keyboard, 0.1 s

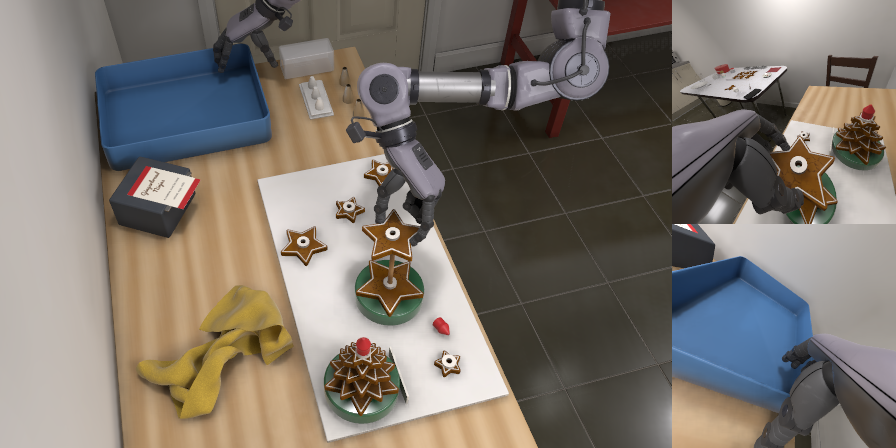R -205 1009 1266, 0 100 0, -100 0 -5, 96, tips 15 -12 123, 26 105 124, 5 106 125, -16 106 122, -40 102 103. L 96 887 703, -25 92 -31, -84 -4 54, 34, tips 14 -11 125, 23 -76 125, 5 -44 63, -12 -42 56, -27 -39 51. Base. Camera 1062, -1 78 63, 100 1 0

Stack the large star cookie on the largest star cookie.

L> a1 s2 x15
